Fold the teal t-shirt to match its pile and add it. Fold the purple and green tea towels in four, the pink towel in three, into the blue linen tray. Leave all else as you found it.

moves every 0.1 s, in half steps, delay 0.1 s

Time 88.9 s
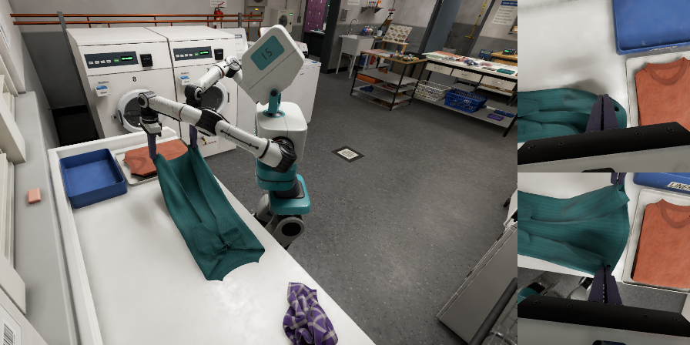C534 R429670544493600494440500580003e468590613 L389669513492600495439500579002e461609483

R504442503495500507500 L499442496493500507500
R504442503493500509500 L499442496493500507500
R504442501493500509500 L499442496493498509500
R504442501495500507500e527480512 L501442496493498509500
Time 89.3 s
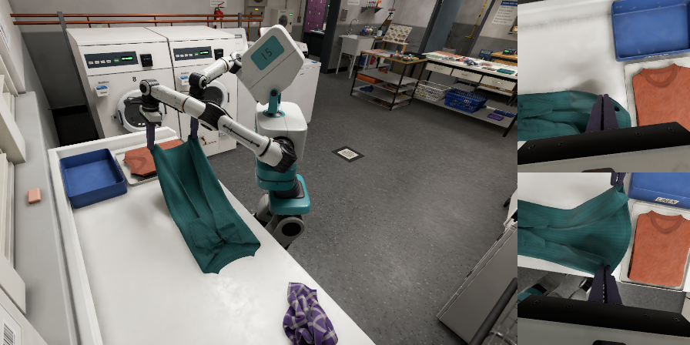C534 R430657544486599490440500580003e474586617 L389657513487599490439500579002e464604486

R502442500495500507500e527480510 L501442496495500507500
R502442498493500507500 L501444496495500507500
R504442499493500509500 L500444498493500509500
R504444499495500509500 L500444498493500509500
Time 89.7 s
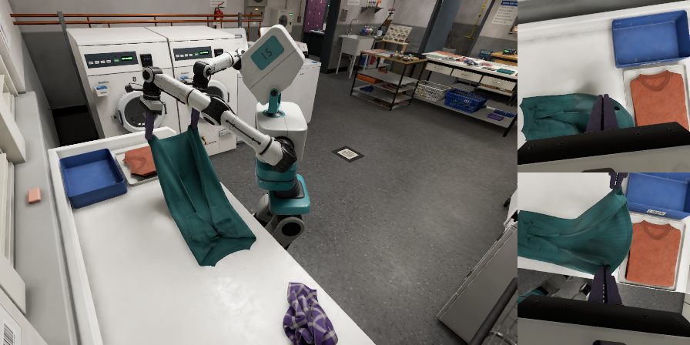C534 R431644544481597485440500580003e479582620 L389644512481597486439500579002e466600490

R502454498495500507500 L503454496495500507500
R500468498 L501468496495500503500
R500484498 L500484498498500502500
hold
